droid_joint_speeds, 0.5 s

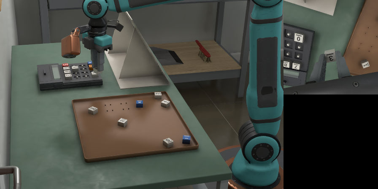R joints 14 1 102 0 77 -45, 645 -147 108, 0 1 -100, -50 86 1, 22. Base. Camera 822 1364 791, -19 -86 -46, -98 21 2

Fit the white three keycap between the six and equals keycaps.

[0.26, 0.17, -0.19, 0.00, 0.01, 0.35, 1.00, 0.000, 0.000, 0.000]
